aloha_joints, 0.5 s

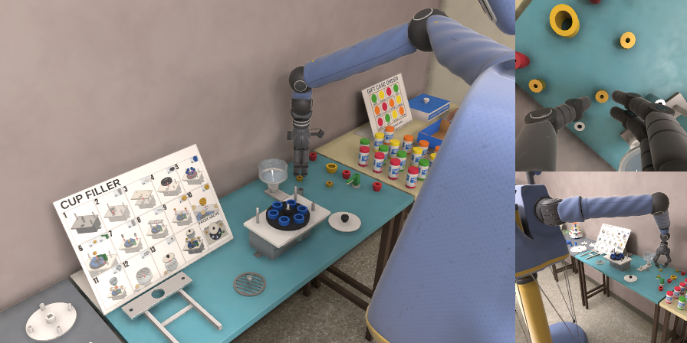R joints 95 43 -124 76 -61 11 -10, 866 -462 57, -1 0 -100, -70 71 1, 33, tips 0 -29 177, 15 27 178, -15 27 178. Torso joints 793. Base. Camera -128 696 961, 62 -59 -52, -69 -72 -1
[1.659, 0.742, -2.168, 1.319, -1.067, 0.188, -0.172, 0.22, 0.000, -0.029, 0.177, 0.015, 0.027, 0.178, -0.015, 0.027, 0.178, 0.793, 0.000, 0.000, 0.000]

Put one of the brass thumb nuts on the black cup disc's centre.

[1.635, 0.733, -2.167, 1.300, -1.051, 0.183, -0.178, 0.18, 0.000, -0.026, 0.176, 0.015, 0.024, 0.178, -0.015, 0.025, 0.177, 0.793, 0.000, 0.000, 0.000]
